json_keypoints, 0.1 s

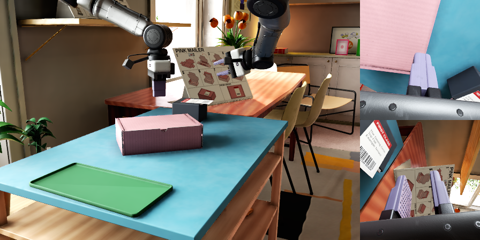R 611 -321 210, 42 86 -30, 4 31 95, 30. L 366 -152 152, 0 0 -100, 88 47 0, 0. Base. Camera -698 -441 341, 95 20 -25, 20 -98 0
{"right": {"points": [560.5, -423.8, 245.5, 609.8, -328.5, 186.1, 611.9, -313.0, 233.8]}, "left": {"points": [365.9, -151.7, 272.2, 374.6, -147.4, 152.2, 357.0, -156.8, 152.3]}, "base": [0.0, 0.0, 0.000]}

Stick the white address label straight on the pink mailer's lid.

{"right": {"points": [560.6, -423.8, 227.5, 609.8, -328.5, 168.1, 611.9, -313.1, 215.8]}, "left": {"points": [365.6, -151.9, 273.0, 374.5, -147.3, 153.0, 356.4, -156.9, 153.1]}}
